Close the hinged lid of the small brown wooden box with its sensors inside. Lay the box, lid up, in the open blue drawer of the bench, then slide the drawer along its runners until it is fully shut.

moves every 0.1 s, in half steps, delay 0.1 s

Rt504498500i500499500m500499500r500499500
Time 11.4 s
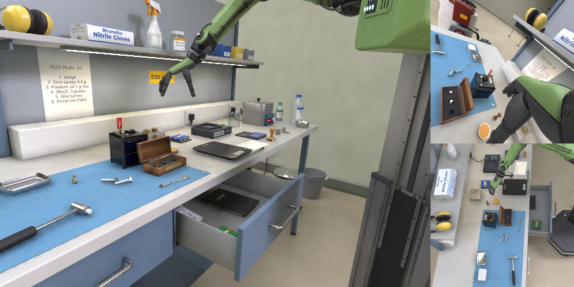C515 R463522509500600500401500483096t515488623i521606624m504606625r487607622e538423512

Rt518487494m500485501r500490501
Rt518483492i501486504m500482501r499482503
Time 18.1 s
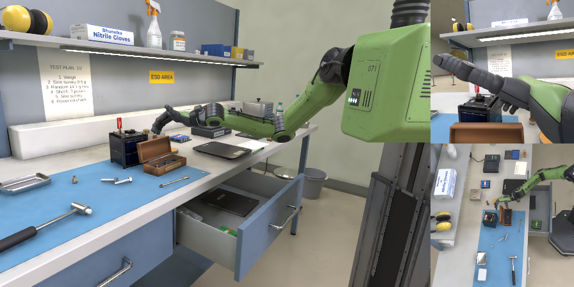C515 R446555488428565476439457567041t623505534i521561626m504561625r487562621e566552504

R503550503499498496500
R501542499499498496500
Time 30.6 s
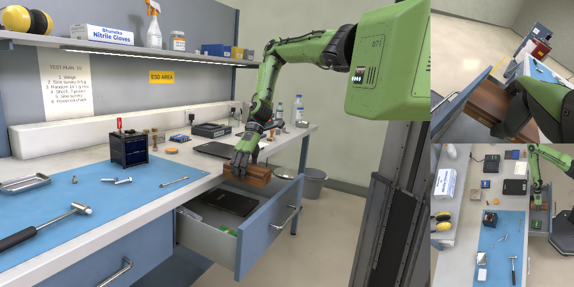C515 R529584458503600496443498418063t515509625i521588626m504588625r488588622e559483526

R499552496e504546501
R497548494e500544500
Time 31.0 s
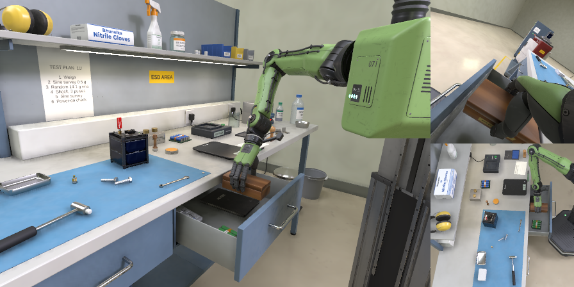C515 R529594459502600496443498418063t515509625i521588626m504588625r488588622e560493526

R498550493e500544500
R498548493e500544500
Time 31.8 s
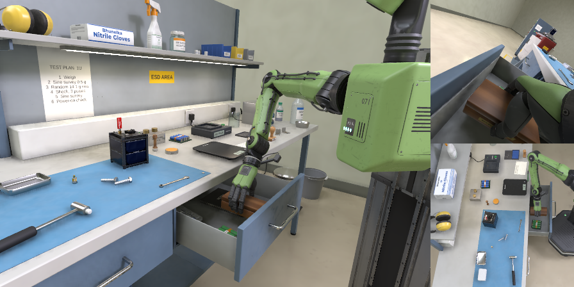C515 R529614459502600496443498418063t515509625i521588626m504588625r488588622e559513526

R497548494e500544500
R497548494e499542499
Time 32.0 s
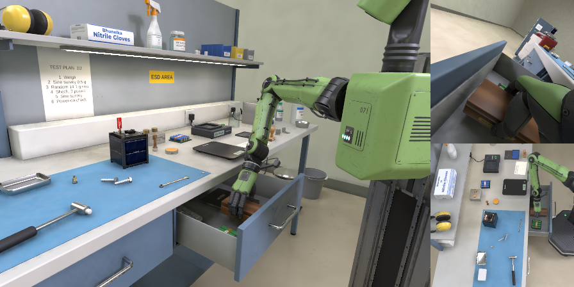C515 R529619459502600496443498418063t515509625i521588626m504588625r488588622e559518526

R497542494e496540499
R499532496e494534497
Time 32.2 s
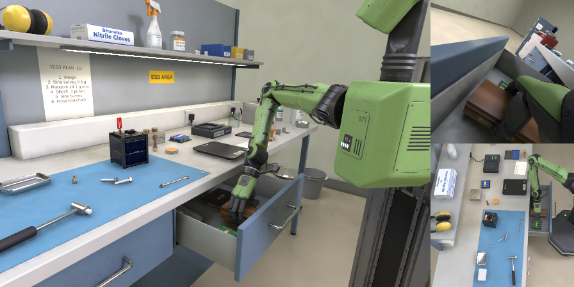C515 R529624459502600496443498418063t515509625i521588626m504588625r488588622e559523526

R499520496e496522499
hold
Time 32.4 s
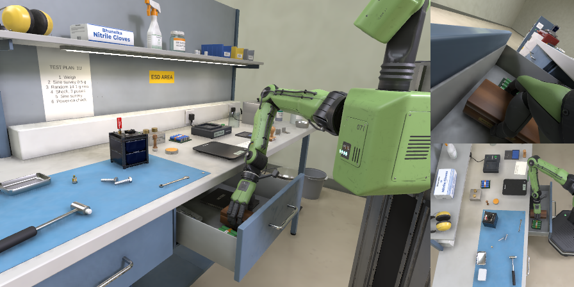C515 R528627458503600496443498418063t515509625i521588626m504588625r488588622e558525526

hold
R501502501
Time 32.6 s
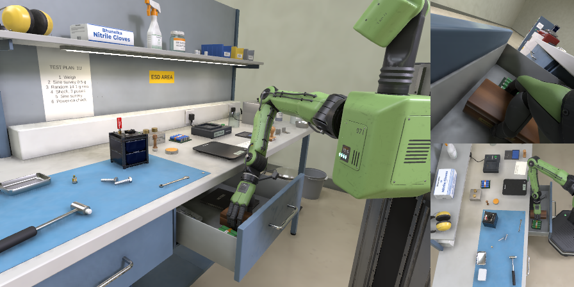C515 R528627458502600496443498418063t515509625i521587625m504588625r488588622e559526526

hold
hold
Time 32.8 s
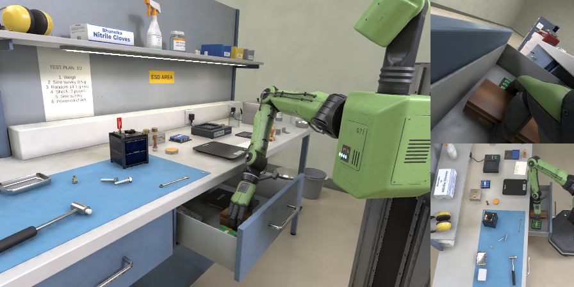C515 R528627458502600496443498418063t515509625i521587625m504588625r488588622e559526526

R500498500500500500500
hold
hold
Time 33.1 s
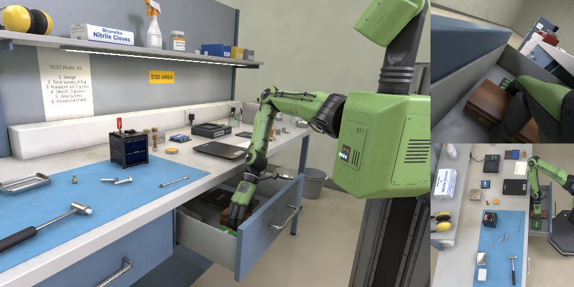C515 R528627458502600495443497418063t515509625i521587625m504588625r488588622e559526526

hold
R500502500t501530495i500483499m501490499r500496500
Rt500507500i500496500m500498500r500499500
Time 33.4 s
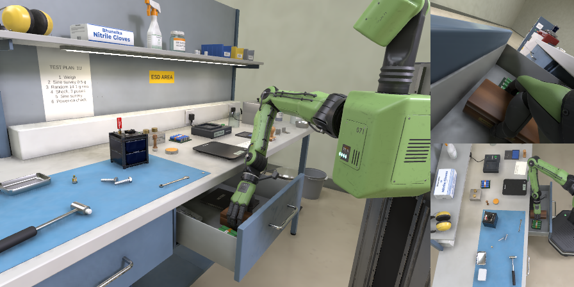C515 R528627458502600495443498418064t515509625i521587625m504588625r488588622e559526526

R501502501501500499500t500499500i500501500m500501500r500501500
Rt500498500i500503500m500503500r500503500
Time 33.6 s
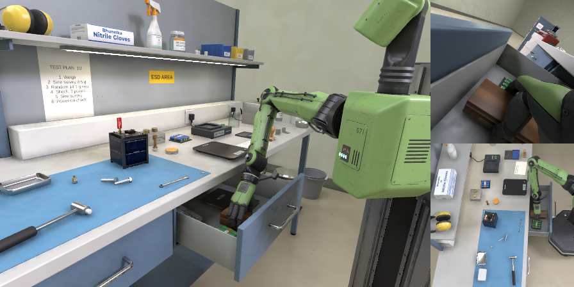C515 R528627458502600495443497418065t515508625i521588625m504588625r488588622e559526526

Rt500498500i500504500m500504500r500504500
Rt500495499i500505500m500505500r500506500
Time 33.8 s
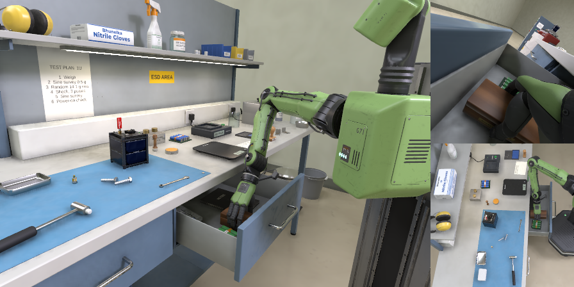C515 R529628458503600496443498418069t515506625i521590625m504590625r488590622e558526526

Rt500488499i500510500m500510500r500510500
Rt500491500i500506500m500506500r500507500
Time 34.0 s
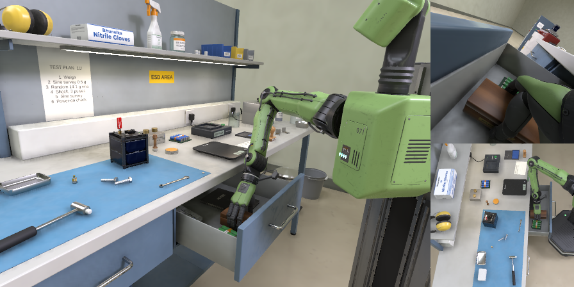C515 R529628458503600496443498418075t515503624i521593625m504593625r488594622e558526526

Rt500495500i500501500m500502500r500502500
R500496500t500501500i500497500r500498500
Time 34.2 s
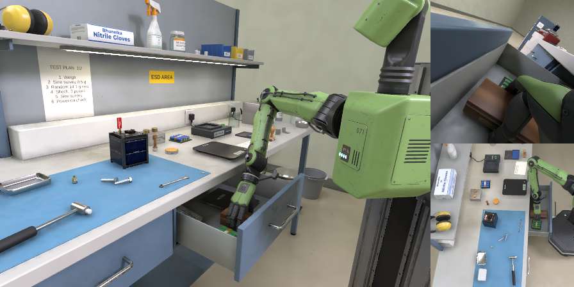C515 R529628458503600496443498418087t515496624i521599626m504598625r488599622e558526526

R500488500e501490501
R500476500t500501500m500499500e501478501
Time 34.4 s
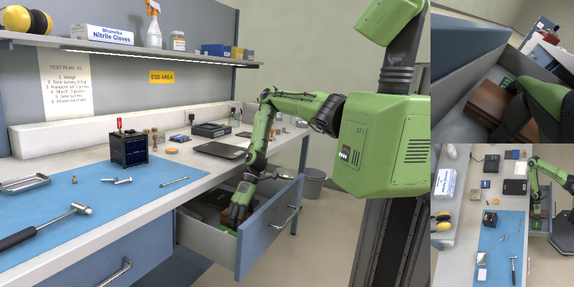C515 R529627458503600496443498418085t515497624i521596626m504597625r488598622e558524526

R500464500e501466501
R500454500e499458499
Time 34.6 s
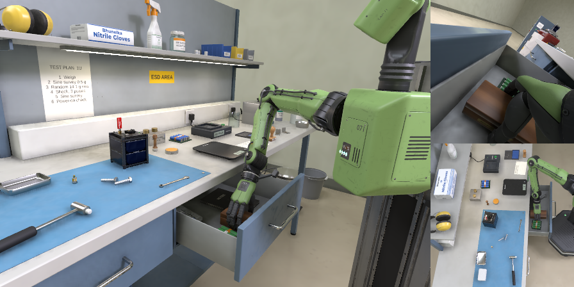C515 R529624458503600496443498418084t515497624i521596626m504597625r488597622e558521526

R500446500e496452499
R501444501e494452497
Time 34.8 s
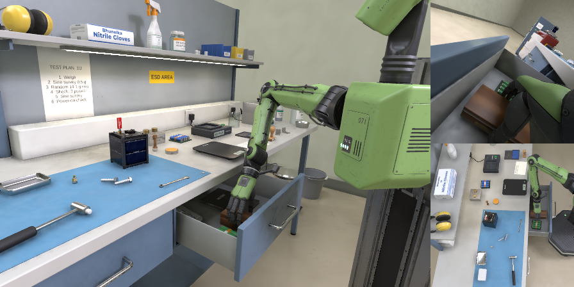C515 R528620458503600496443498418084t515497624i521596626m504596625r488597622e558518526

R503446503e496454499
R503446503e499454499
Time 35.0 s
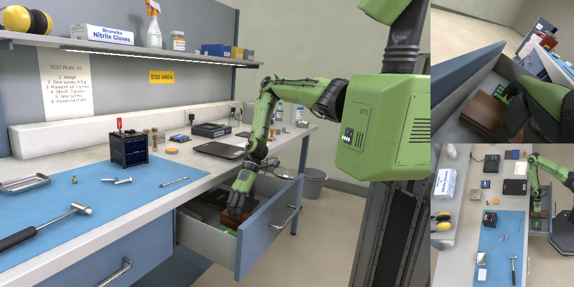C515 R528613457503600496443499418084t515497624i521596626m504596625r488597622e557510526

R503448506e500456500
R503450506e501458501
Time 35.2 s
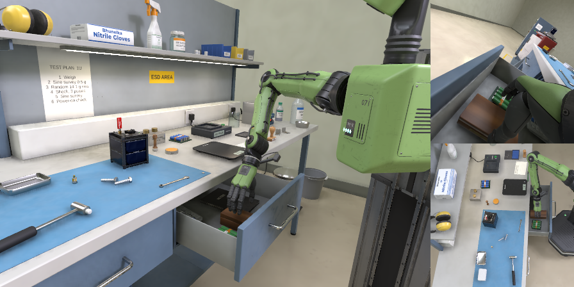C515 R528608457503600496443499418084t515497624i521596626m504596625r488597622e557505525

R503450506e501456501
R503448506e500456500
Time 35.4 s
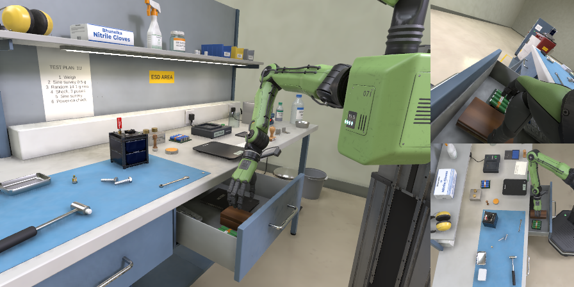C515 R528603457503600496443499418084t515497624i521596626m504596625r488597622e557500526

R503448506e500456500
R503448506e500456500
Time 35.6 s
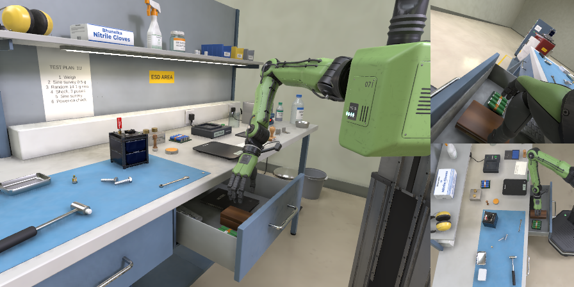C515 R528599457503600496443499418084t515497624i521596626m504596625r488597622e557497526

R504448504e500456500
R504450504e500456500
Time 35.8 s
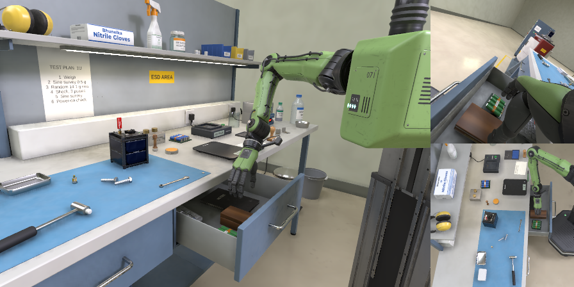C515 R528593457503600496443499418084t515497624i521596626m504596625r488597622e557490526

R503456506e504460501
R501468504e509468503
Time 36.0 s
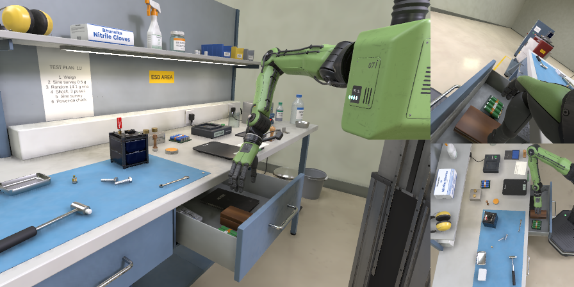C515 R528588457503600496443499418084t515497624i521596626m504596625r488597622e558485526

R503482503e506482503
hold
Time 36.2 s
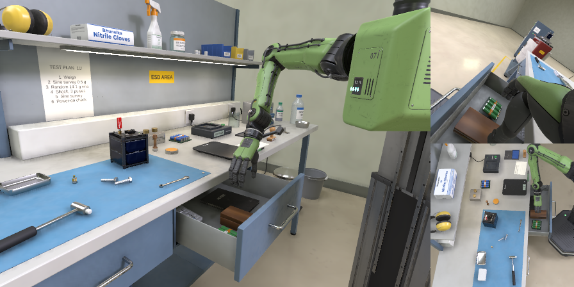C515 R529585458503600496443498418084t515497624i521596626m504596625r488597622e558483526

R499500499
hold
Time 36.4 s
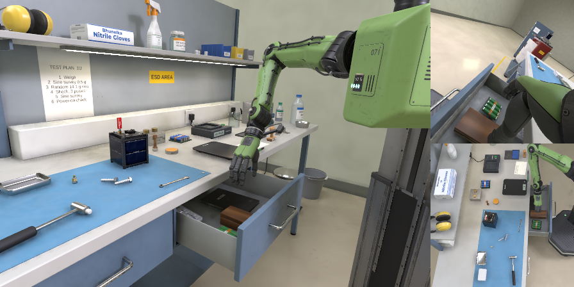C515 R529585458503600496443498418084t515497624i521596626m504596625r488597622e559483526

hold
hold
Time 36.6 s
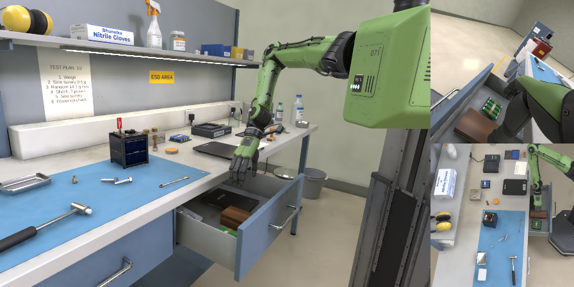C515 R529585458503600496443498418084t515497624i521596626m504596625r488597622e558483526

R506504500492496503500t500510500i500492500m500492500r500493500
R510508501483494503500t500513500i500489500m500488500r500489500
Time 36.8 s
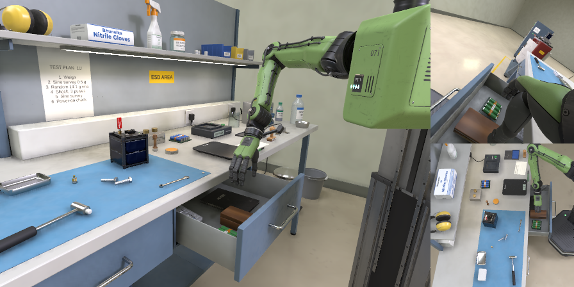C515 R529585458503600495444498417083t515497624i521596626m504596625r488597622e560484527

R517512505476492505500t500513500i500489500m500488500r500489500
R523512508469490509500t500512500i500489500m500488500r500489500
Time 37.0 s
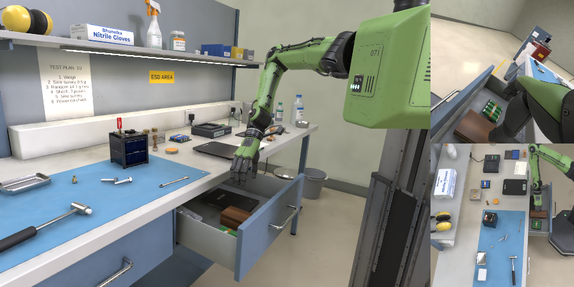C515 R530586458502599488446491416065t515507624i521587626m504588625r488589622e566488528

R527512509466490512500t500511500i500489500m500488500r500489500
R531508514468490513500t500510500i500488500m500488500r500488500
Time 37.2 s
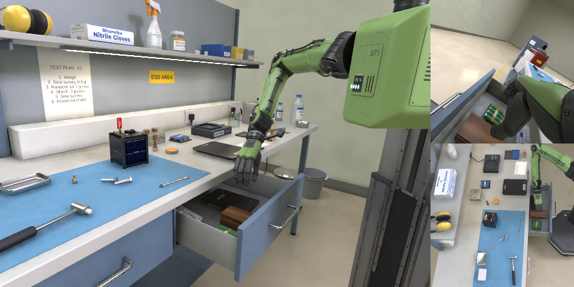C515 R532588458498597476450478416053t515513624i521581626m504581625r488583622e575494530

R536506515468490516500t500509500i500488500m500488500r500488500
R539502518468492516500t500509500i500487500m500488500r500487500
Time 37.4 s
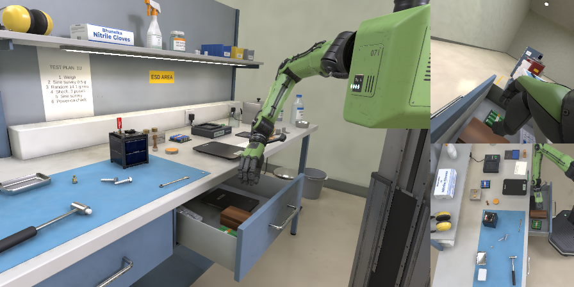C515 R535588459495594467453469417042t515518624i521576626m504575625r488577622e579496530

R543500519468494519500t500509500i500494500m500495500r500492500
R547496520469496520500t500508500i500494500m500494500r500494499
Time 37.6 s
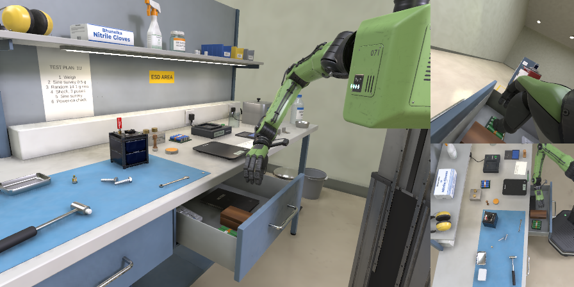C515 R540588461489587453460453422026t515525624i521566626m504566626r488568622e590503530

R551494522471500522500t501507498i500493498m500496499r500497499
R554490524471500522500t500501500i500497500m500497500
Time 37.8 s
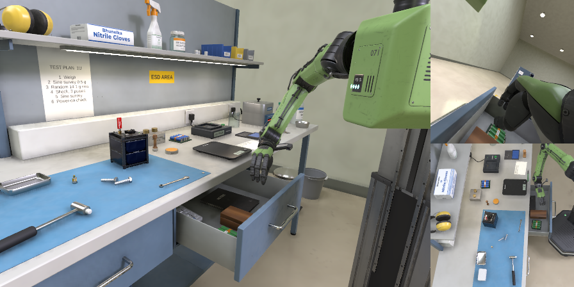C515 R544588463484582445463444426021t515528624i521565626m504565626r488565622e594505529

R560488527471504525500t500506498i500495498m500498499
R564488526472506526500t501517495i499491497m500495498
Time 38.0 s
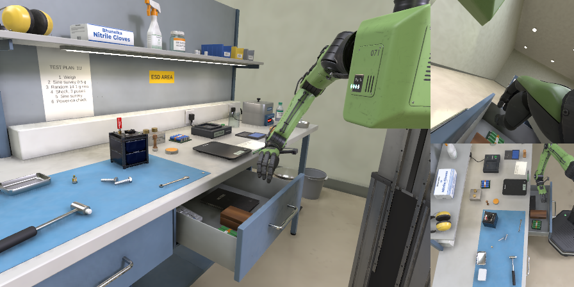C515 R551586466475572435470430435015t516531624i521560625m504562625r488563621e605510526

R570490523476510524500t500501500i500499500m500499500
R575492520478516523500t501506498i500497499m500498499
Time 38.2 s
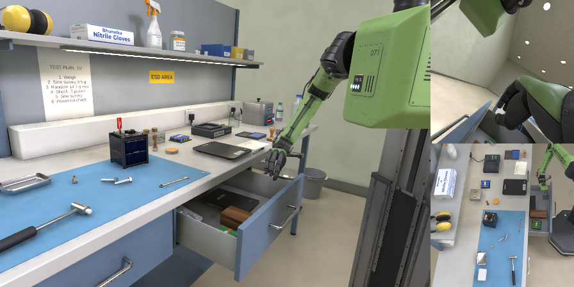C515 R558585468466562429475422443002t516540621i520555623m504559624r488563621e613513524

R577496516481522523500t499490503i501507502m500503501
R577502510485526519500
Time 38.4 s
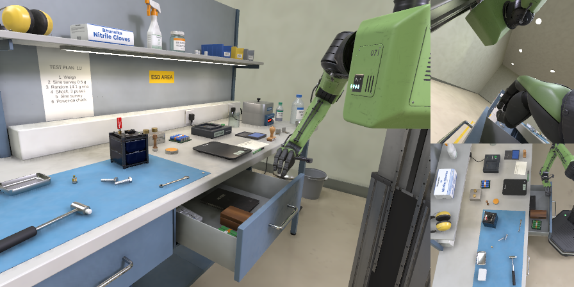C515 R566584470456553428479415451004t516539622i521556624m504559624r488563621e621516519

R571514502490530513500
R564524495496534510500
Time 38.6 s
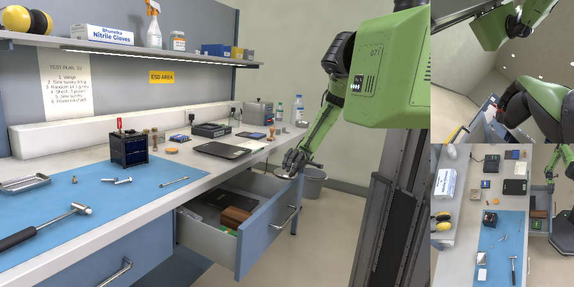C515 R572584471448547429480412456011t515534623i521560625m504561625r488563621e626518516

R556534488500536506500
R552542483506536500500
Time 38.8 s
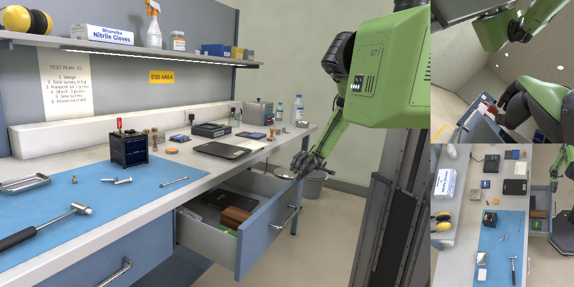C515 R580587471435543438477411462015t515532624i521562625m504562625r488563621e638522505

R544554484510534493500
R534566485514532488500
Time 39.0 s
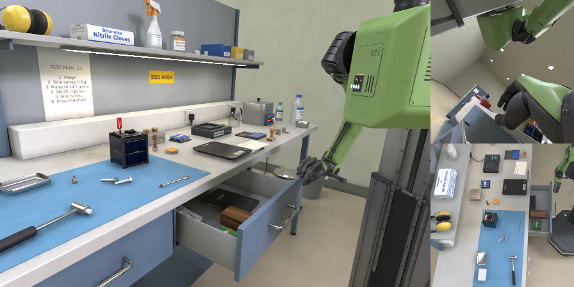C515 R585593469427545449471412463015t515532624i521562625m504562625r488563621e644525498

R520578491517528486500
R510588496518526481500
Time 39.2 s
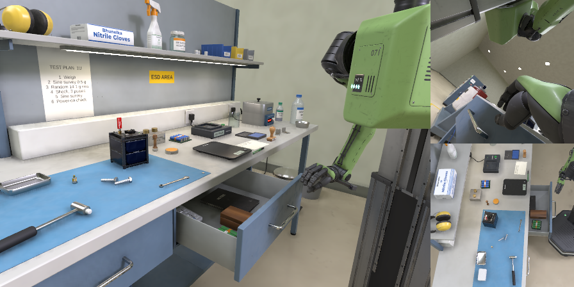C515 R588600468424551460463415462015t515532624i521562625m504562625r488563621e647529491

R500590497517522480500
R494580500514518483500
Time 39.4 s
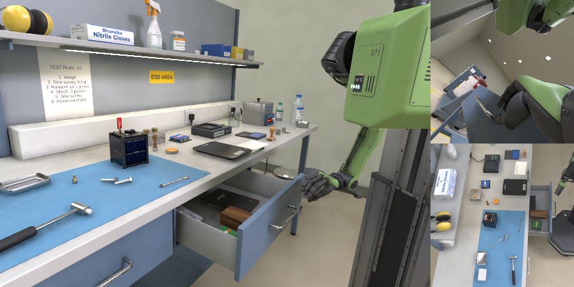C515 R589611468424558471454420461015t515532624i521562625m504562625r488563621e647534486

R489556506510510490500
R483530512506502494500
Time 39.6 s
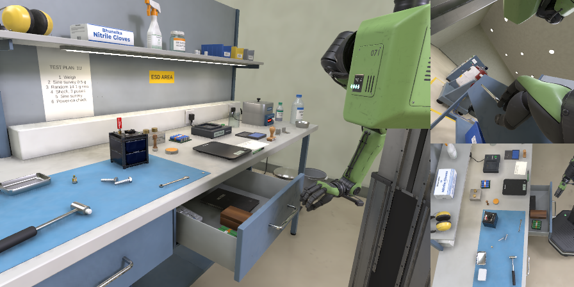C515 R588619469426564478447425461015t515532624i521562625m504562625r488563621e645538483

R476508519501496499500
R469496523497492503500
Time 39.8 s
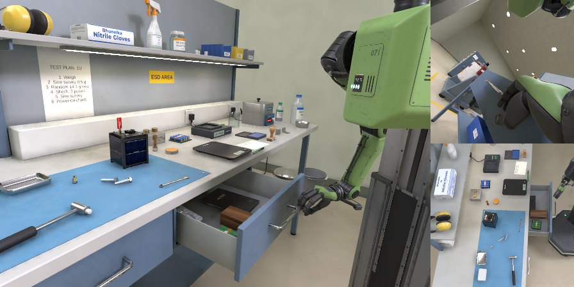C515 R586621470427565479446426459015t515532624i521562625m504562625r488563621e643539485

R459496528497492503500
R450500535499492501500r499500501
